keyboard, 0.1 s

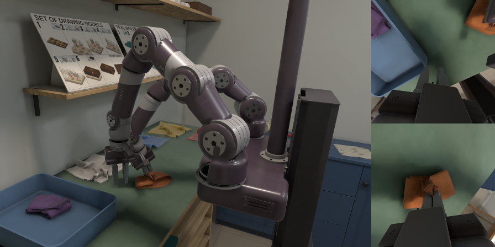R -131 554 1038, 30 90 32, 74 -43 52, 7. L -206 470 822, 0 100 0, 92 0 38, 22. Base. Camera 1463, 1 29 96, 100 -5 0

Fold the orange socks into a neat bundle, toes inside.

R> s1 x1
